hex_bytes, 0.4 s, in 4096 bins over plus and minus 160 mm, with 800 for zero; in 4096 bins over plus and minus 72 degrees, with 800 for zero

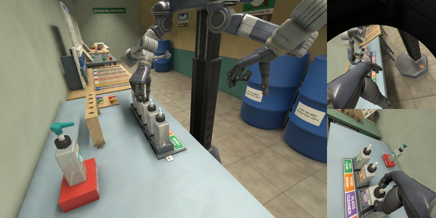R -97 270 637, 0 100 1, -35 1 -93, 40, tips 15 19 124, 24 74 125, 6 74 125, -10 41 61, -22 40 55. L 275 186 488, 1 100 0, 62 0 -79, 94, tips 15 8 124, 24 -101 125, 6 -101 125, -10 -40 66, -21 -39 60. Base. Camera 1222, -2 46 89, 100 5 0

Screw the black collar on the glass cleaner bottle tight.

7FA80A7FF8027FB35593E8008008008008008008008008008017F78138047FB82C80080080080080080005D800800800800800800800800800800800800800800800800800800
